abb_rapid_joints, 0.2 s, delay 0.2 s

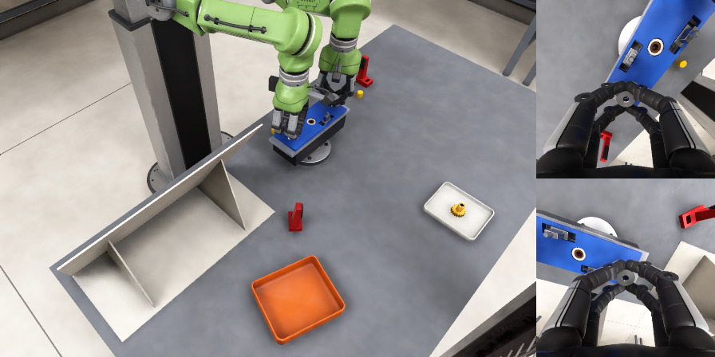R joints -14 -11 76 32 139 120 -138, 513 -92 132, 0 -1 -100, 36 -93 1, 0, tips 19 -6 146, 18 7 146, -18 6 146, -18 -7 146. L joints -17 15 13 86 117 151 164, 513 68 130, 0 0 -100, -86 -50 0, 0, tips 19 6 147, 18 -6 147, -18 -6 147, -18 7 147. Torso joints 847. Base. Camera 948 -607 828, -42 43 -80, 71 70 1
T_ROB_R: MoveAbsJ [-14.0,-10.7,76.2,31.8,138.6,120.2,-138.0], vmax, fine, tool0;
T_ROB_R: g_MoveTo 0.0;
T_ROB_R: Set_thumb [18.9,-6.4,146.1];
T_ROB_R: Set_index [18.4,7.1,146.1];
T_ROB_R: Set_middle [-18.4,6.0,146.1];
T_ROB_R: Set_ring [-18.4,-7.3,145.9];
T_ROB_L: MoveAbsJ [-16.7,15.3,13.1,85.9,117.1,151.3,164.1], vmax, fine, tool0;
T_ROB_L: g_MoveTo 0.0;
T_ROB_L: Set_thumb [18.8,6.3,146.9];
T_ROB_L: Set_index [18.4,-6.3,146.9];
T_ROB_L: Set_middle [-18.4,-5.8,146.9];
T_ROB_L: Set_ring [-18.4,6.7,147.0];
Set_torso [847.5];
Set_base [0.0,0.0,0.0];

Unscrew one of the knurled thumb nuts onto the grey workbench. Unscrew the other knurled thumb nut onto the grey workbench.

T_ROB_R: MoveAbsJ [-13.4,-6.6,76.8,27.3,138.4,120.6,-138.9], vmax, fine, tool0;
T_ROB_R: Set_thumb [18.5,-3.9,144.9];
T_ROB_R: Set_index [18.4,3.0,144.2];
T_ROB_R: Set_middle [-18.4,1.6,144.1];
T_ROB_R: Set_ring [-18.4,-2.4,143.8];
T_ROB_L: MoveAbsJ [-14.2,14.0,17.1,85.0,112.7,156.4,157.2], vmax, fine, tool0;
T_ROB_L: Set_thumb [18.4,2.2,145.2];
T_ROB_L: Set_index [18.4,-0.2,144.2];
T_ROB_L: Set_middle [-18.4,1.7,143.9];
T_ROB_L: Set_ring [-18.4,-0.3,143.9];
Set_base [0.1,-0.1,0.0];
